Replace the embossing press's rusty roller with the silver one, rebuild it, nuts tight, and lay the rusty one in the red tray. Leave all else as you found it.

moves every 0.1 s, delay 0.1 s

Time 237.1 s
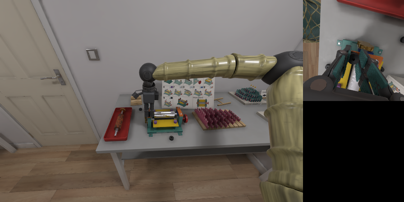C533 R495596362500600500521500598021e612523335

R499499499500552501500
R499499499500552501500
R498499499500552500500
R498499499500552500500
R498499499500553500500
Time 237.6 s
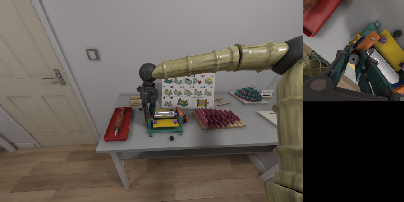C533 R495596362500600500590499544021e609514331

R498499499500553500500e491479489
R498499499500554501500
R498499499500555501500
R498499499500554500500
R498499499500554501500
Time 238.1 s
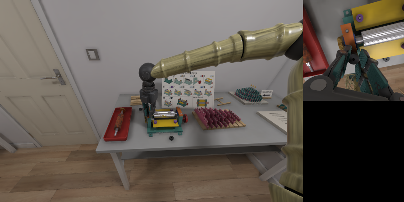C533 R495596362501600500584500446021e603501324

R498499499500544501500
R498499499500523500500
hold
hold
R498499499500498500513
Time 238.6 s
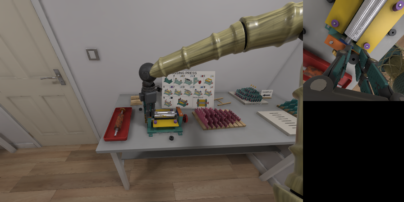C533 R495596362501600500537500407021e597491318

R498499499500494500500
R498499499500475500500
R500500500500455500500
R501501500500446500500e520531519
R500501500500446500500
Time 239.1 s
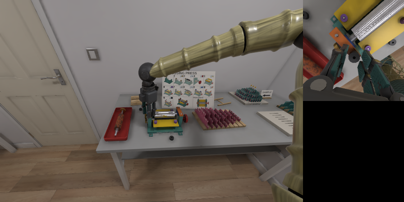C533 R495595362501600500568500427034e601496322

R500500500500446500500
R499500500500446500500
R500500500500445500500
R500500500499446500500
R500500500500447500500e508526513
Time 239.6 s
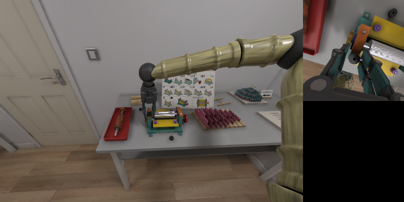C533 R495595361500600501598500522034e608511330

R500501500500448500500
R500501500500448500500
R500500500500449500500
R499500500500449500500
R499500500500448499500e503519509
